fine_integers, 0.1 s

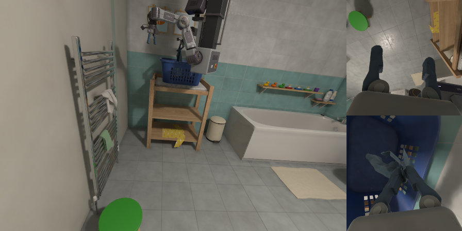R 443 -276 1301, 53 -14 -84, 78 -31 54, 2. L 353 369 1323, 0 0 -100, 0 -100 0, 72. Base. Camera -482 1412 1303, 43 -80 -41, -85 -51 12
44297,-27575,130146,21780,15172,5123,226,35296,36918,132326,31412,0,-2,7200,0,0,0

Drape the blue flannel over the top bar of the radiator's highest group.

45009,-26898,136640,19663,15870,6355,16,35296,36912,132332,31419,0,-5,7200,1,1,0
